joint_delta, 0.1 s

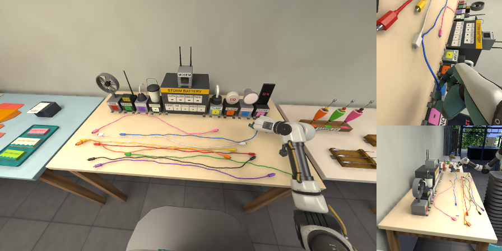R joints 21 32 99 57 -64 -86, 596 -342 58, 70 -20 -68, 27 96 0, 2, tips 18 34 107, 18 57 108, 6 45 63, -10 43 56, -22 42 50. Torso joints 333. Base. Camera 94 2 582, 67 6 -74, 8 -100 -1

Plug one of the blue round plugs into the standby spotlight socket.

R555502437603434376498t502519488i504481487m500500500r500500500l500500500
